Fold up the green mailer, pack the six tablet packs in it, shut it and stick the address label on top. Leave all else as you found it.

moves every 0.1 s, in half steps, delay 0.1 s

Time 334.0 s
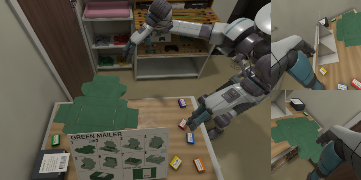C553 R510640421500600500409500458119t521486652i530630654m506630655e556654522 L571628320499600500591501542119t522514652i530370654m506370654e676622262

hold
L500512510500508500500t500497501i500503501m500504500
L501530523500520500500t500493501i500507501m500507500
L500546531500528500500t500490501i500510501m500510500
L500550534500530500500t500489500i500510500m500511500
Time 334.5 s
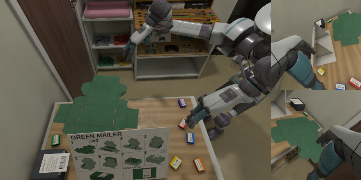C553 R510640421500600500409500458119t521486652i530630654m506630655e556654522 L571633323499600499595501531108t522506653i530378655m506377654e677626261

L499550537500530500500t500490500i500509500m500511500
L499548537502532499500t500490500i500510500m500511500
L501548536503532500500t500490500i500510500m500510500e509526495
L500548534503530500500t500489500i500510500m500510500
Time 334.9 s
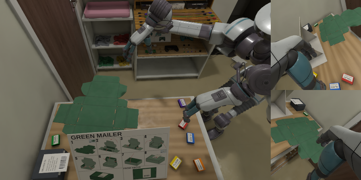C553 R510640421500600500409500458119t521486652i530630654m506630655e556654522 L571643331500600499599501510082t522494653i530391655m506391654e677632261

L500548534501530502500t500489500i500510500m500511500
L499550537500532500500t500489500i500511500m500511500
L500550534502532499500t500501500i500500499m500501500
L500550534502530499500t500497500i500502500m500501500
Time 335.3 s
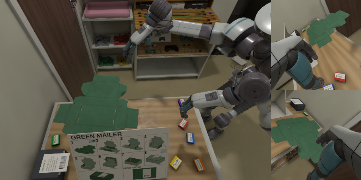C553 R510640421500600500409500458119t521486652i530630654m506630655e556653522 L571653338500600499599500489060t522482653i530402655m506403655e677637260

L499552530503530500500t500501500i500503500m500502500
L499554527501530502500t500496500m500505500e502530499
L500558518500532500500t500496500i500504500m500504500e506528498
L501558514502532499500t500495500e510526497
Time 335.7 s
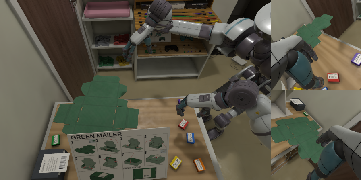C553 R510640421500600500409500458119t521486652i530630654m506630655e555654522 L571664343499600499595500468055t522481653i530405655m506405654e677643260

L501560507502530499500i500503500m500501500e507534499
L501560504502530499500t500491499i500507499m500504499e507536499
L501562502502530499500t499500500i500501500m500501500e507536499
L500560500501530502500t499501500i500498500e508532501
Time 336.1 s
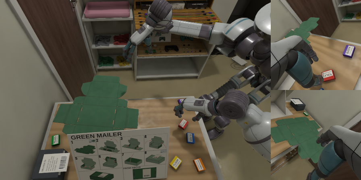C553 R510640421500600500409500458119t521486652i530630654m506630655e556654522 L571676344500600500586500448044t522474653i530411654m506408654e678650260

L500548500501524502500e506526501
L500522500t500501500m500499500
hold
hold
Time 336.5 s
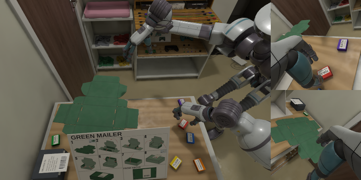C553 R510640421500600500409500458119t521486652i530630654m506630655e555654522 L571682344499600500579501439050t521477653i530407655m506407654e679653260

L500500500
L500506500
L500524503500506500500
L500544503499512498500
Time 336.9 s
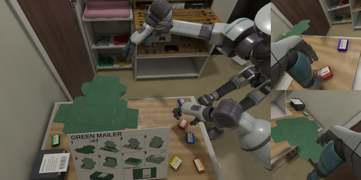C553 R510640421500600500409500458119t521486652i530630654m506630655e555654522 L571683345499600500579501439050t521477653i530407655m506407654e679654260

L500556503499514498500
L501558502500510500500
L501548502
L501538502
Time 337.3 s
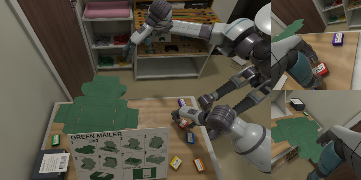C553 R510640421500600500409500458119t521486652i530630654m506630655e555654522 L571694345500600500574500433050t521477653i530407655m506407654e680659260

L500520500500500500500
hold
Lt500498500i500502500m500502500
Lt500494500i500505500m500505500
Lt500491500i500509500m500508500
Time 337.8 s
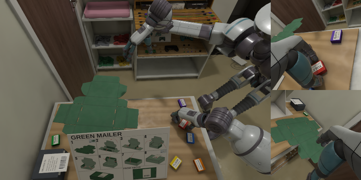C553 R510640421500600500409500458119t521486652i530630654m506630655e555654522 L571696345500600500574500433049t521477653i530407654m506408654e680660260

Lt500488500i500512500m500510500
Lt500488500i500513500m500511500
Lt500496500i500513499m500505500
Lt500497499i500504498m500500499
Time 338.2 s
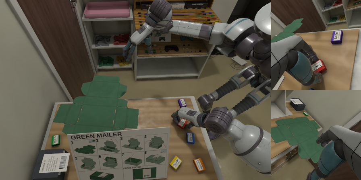C553 R510640421500600500409500458119t521486652i530630654m506630655e555654522 L571696345499600501574501433033t521468654i529414656m506417655e680660260

Lt501491497i500504498m500503498
Lt501485495i500508497m500505497
Lt501486496m500506498
L502498499t501486497i500511498m500508498e502490499
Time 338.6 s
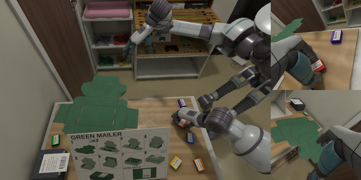C553 R510640421500600500409500458119t521486652i530630654m506630655e555654522 L571696345499600500574501433031t522466652i530414654m506416654e680660260

L500466497499492498500e496476498
L499434493499484498500e499464496
L492424481500472500500t501485496i500509498
L486438465500464500500
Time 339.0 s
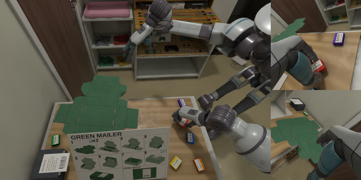C553 R510640421500600500409500458119t521486652i530630654m506630655e556653522 L571688344500600500579500438031t522468653i530416655m505417654e680655260

L481468446500460500500
L477488434499460498500
L473498429499460498500
L474498431498460501500
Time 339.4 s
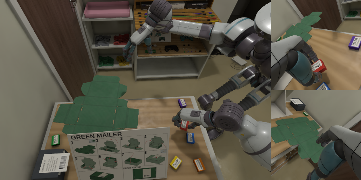C553 R510640421500600500409500458119t521486652i530630654m506630655e556653522 L566682332501600501594499465031t522467653i530415655m505417654e683652259

L474500431498460501500e515490496
L476502429498460501500
L475510432498460501500
L477524441497460500500
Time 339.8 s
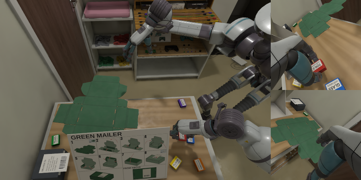C553 R510640421500600500409500458119t521486652i530630654m506630655e556653522 L562682319500600501599500489031t522467653i530415655m505417654e685651258

L484546459497462500500
L492562478498466501500
L498566491498480501500
L499556498e501516502
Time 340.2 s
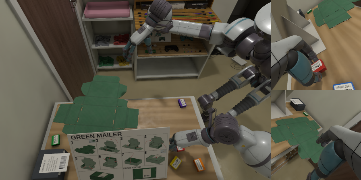C553 R510640421500600500409500458119t521486652i530630654m506630655e556653522 L559691312500600501599500514031t522467653i530415655m505417654e685655259

L500532503
L501512502
L501508502
hold
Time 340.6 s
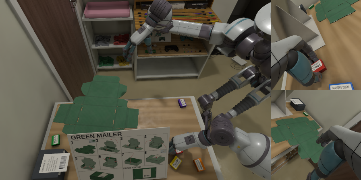C553 R510640421500600500409500458119t521486652i530630654m506630655e556654522 L558696312499600500599501515031t522468653i530416654m505417654e686656259

Lt500485497i500507499m501506498
Lt500493499i500504499m500503499
Lt500501500i500500499m499500500
Li500499500m500499500
Lt500501500i500499500
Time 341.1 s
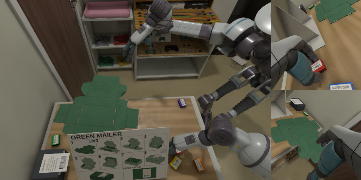C553 R510640421500600500409500458119t521486652i530630654m506630655e556654522 L558696312499600500599501515032t521468653i530415654m505416654e686656259

Lt500501500m500499500
Lt500502500i500498500m500498500
Lt500506500i500494500m500494500
Lt500507500i500493500m500492500
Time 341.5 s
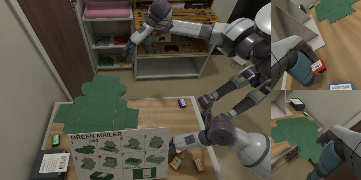C553 R510640421500600500409500458119t521486652i530630654m506630655e556654522 L558696312499600500599501515034t521469653i530414654m505415654e686656259

Lt500508501i500492501m500492500
Lt500507501
L500480500t500509501i500490501m501493500
L500436503t500513500i500486500m500494500
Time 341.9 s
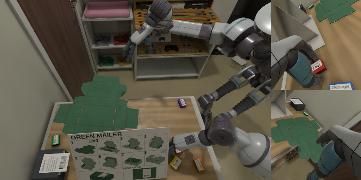C553 R510640421500600500409500458119t521486652i530630654m506630655e556654522 L559696312499600500599500515047t521475653i530410654m505406654e685656259

L504404517500508500500i500488500m500493500
L513402541500520500500t500508500i500493500m500493500e487460500
L521424566500532500500t500507500i500494500m500491500
L526442585500538500500
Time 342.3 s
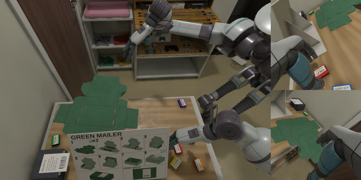C553 R510640421500600500409500458119t521486652i530630654m506630655e556653522 L560679317499600500600501507072t521488653i530395655m506397654e683649259

L529460595502540499500i500498500
L529464598502540499500
L530464600502542499500e469484507
L531462601502542499500
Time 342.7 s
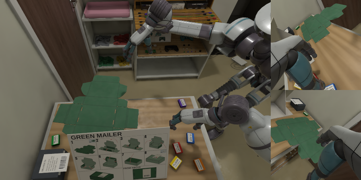C553 R510640421500600500409500458119t521486652i530630654m506630655e556653522 L566670335499600500598501479079t521492653i530392654m506392654e678647260

L531462601502540499500
L530464600502540499500
L523472575502532499500
L511486538
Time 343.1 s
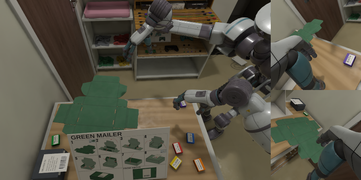C553 R510640421500600500409500458119t521486652i530630654m506630655e556653522 L572663355499600499588500453080t521492653i530392655m506392654e669644263

hold
L502502499
hold
hold
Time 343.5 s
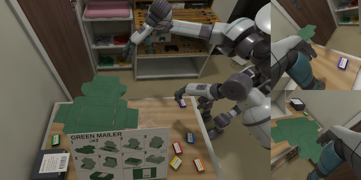C553 R510640421500600500409500458119t521486652i530630654m506630655e556653522 L573662357500600500587500450080t521492653i530392655m506392654e669644263

Lt500503501i499496501m500508498
Lt500510501i496489501m501531486
Lt500516500i494483499m502546464
Lt500517498i493485497m502541449
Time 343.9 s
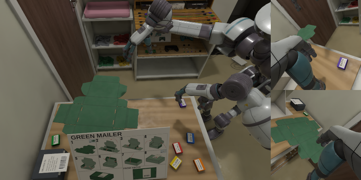C553 R510640421500600500409500458119t521486652i530630654m506630655e556653522 L573662357500600500587500450080t521499654i527383656m506415645e669644263

Li496491498m502521461
Li498496499
Lm500502492
Lm501500494
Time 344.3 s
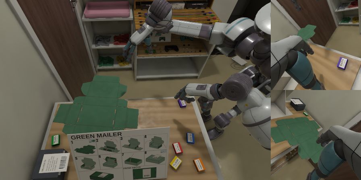C553 R510640421500600500409500458119t521486652i530630654m506630655e556653522 L573662357500600500587500450084t521513652i522370653m508446599e669644263

Lt500501500
hold
R502502496499500498500 Lm500500499
R503502495496502498500
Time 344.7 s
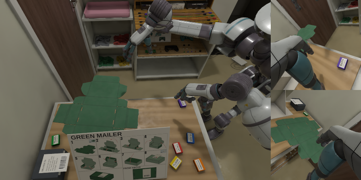C553 R510640421500600500409500458119t521486652i530630654m506630655e556653522 L573662357500600500587500450085t521514652i522371653m509446593e669644263

R505504491493502495500e501498504
R508504488491504495500e502496506
R510506484489504493500e504496507
R512506480488504492500e504496507
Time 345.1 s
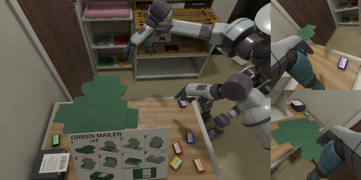C553 R512641418503600494408501460119t521486652i530630654m506630655e556653523 L573662357500600500587500450085t521514652i522371653m509446593e668644263

R513508479485506489500e504494507
R515508477483508488500e506496513
R518506475481508487500e506496513
R521508472479508484500e507496515
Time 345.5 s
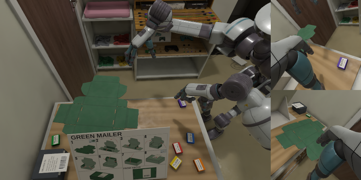C553 R515642413510598483407504464119t521486652i530630654m506630655e557652525 L573662357500600500587500450085t521514652i522371653m509446593e668644263

R524508470478510479500e507494515
R526508468475512476500e508494516
R529508469476514473500e508494516
R530508467473516470500e510494518
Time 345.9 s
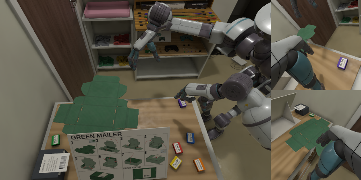C553 R521644406523591467405513470119t521486652i530630654m506630655e558651528 L573662357500600500587500450085t521514652i522371653m509446593e669644263

R532506466472518469500e510494518
R533504468471518464500e511494520
R534502469473520460500e511492520
R534498469472522456500e512492521
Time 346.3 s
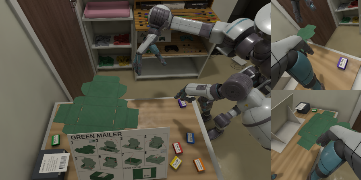C553 R528644398538576447407531478119t521486652i530630654m506630655e560650532 L573662357500600500587500450085t521514652i522371653m509446593e668644263

R534498469471526452500e513492523
R531496472471528449500e515492524
R531494475471528443500e516492526
R533490478469530435500e520494530
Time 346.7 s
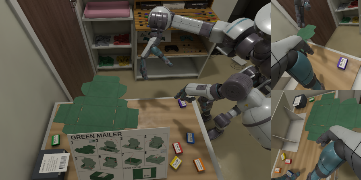C553 R535642391548548427420558486119t521486652i530630654m506630655e563648536 L573662357500600500587500450085t521514652i522371653m509446593e669644263

R536488481467526429500e522498533
R538484489467518434500e526502538
R536480499465506446500e528508537
R532474507464496460500e529512538
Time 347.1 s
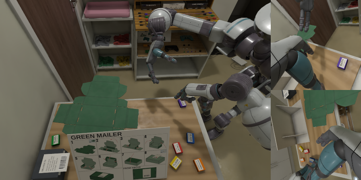C553 R543637388550508414450584478119t521486652i530630654m506630654e568648543 L573662357500600500587500450085t521514652i522371653m509446593e668644263

R527470514460492471500e531514537
R518466519460494476500e531514537
R505462525459500479500e532514536
R493464529459506479500e535512539
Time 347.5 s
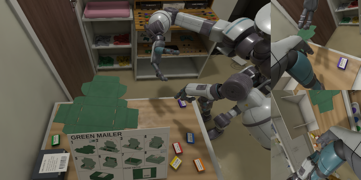C553 R547629391551476418466582454119t521486652i530630654m506630654e573651550 L573662357500600500587500450085t521514652i522371653m509446593e669644263

R480466532459512479500e535510536
R465468534462518476500e534508535
R449464532463524471500e529508528
R432452525464530460500e519508520
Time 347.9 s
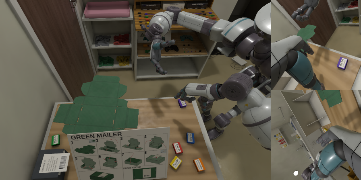C553 R540621398536448423473573438119t521486652i530630654m506630654e580652557 L573662357500600500587500450085t521514652i522371653m509446593e669644263

R418434513464534444500e502508499
R410424501464534428500
R412426497464530418500
R415440497464526413500
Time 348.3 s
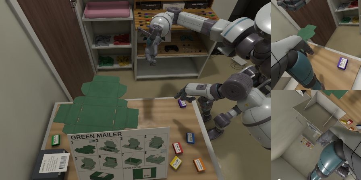C553 R521606400490424435490565425119t521486652i530630654m506630654e578654555 L573662357500600500587500450085t521514652i522371653m509446593e669644263

R419456502466524411500
R427474503466522411500
R437494502469520412500
R449512501470518410500
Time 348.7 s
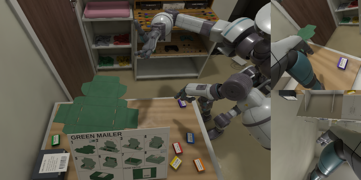C553 R503601401438434458512545412119t521486652i530630654m506630654e573655549 L573662357500600500587500450085t521514652i522371653m509446593e669644263

R460524499472516412500
R472540500473516414500
R481552502477518415500
R489564512481522414500e480490475
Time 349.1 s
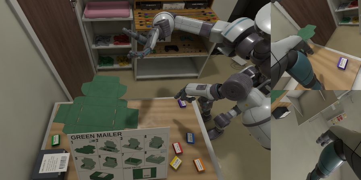C553 R495610403406476475521517404119t521486652i530630654m506630654e568655543 L573662357500600500587500450085t521514652i522371653m509446593e669644263

R495572519483524416500e485478481
R501578530485528419500e490472488
R509578536488534422500e493466495
R517576543489538424500e495466497
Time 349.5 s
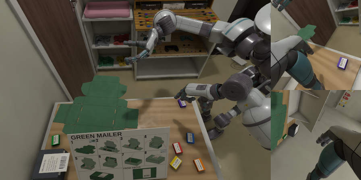C553 R495628409404529494506498400119t521486652i530630654m506630654e566651541 L573662357500600500587500450085t521514652i522371653m509446593e668644263

R525568546490540428500e495466494
R532564549492542434500e495472494
R537556548493544438500e497470500
R540546545493544444500e496474495
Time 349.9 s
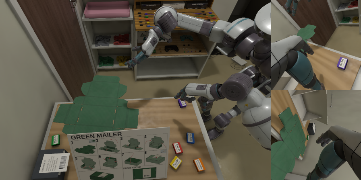C553 R502643419428568515476495403119t521486652i530630654m506630654e565645540 L573662357500600500587500450085t521514652i522371653m509446593e668644263

R537536539491542451500e499476498
R530530530488538458500e500482500
R521526522486536465500e501484502
R513522513485534469500e500488500
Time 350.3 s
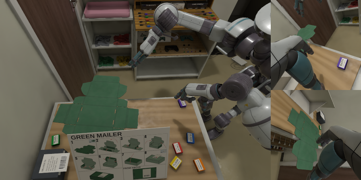C553 R511651426460589523447499415119t521486652i530630654m506630654e566641541 L573662357500600500587500450085t521514652i522371653m509446593e668644263

R506518508481532474500e503492503
R503514503481530477500e503490503
R500512500481528480500e503494503
R499512498482526481500e503494503
